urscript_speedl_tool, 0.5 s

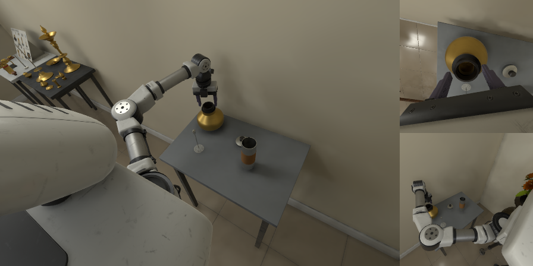R -65 648 733, 0 100 0, 98 0 -18, 70. Base. Camera 807, -12 76 64, 99 16 0

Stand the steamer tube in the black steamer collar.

speedl(in_tool([-0.107, 0.091, -0.053, 0.00, 0.00, 0.00]), a=5)
rq_move(70)
set_base([0.000, 0.000, 0.000])
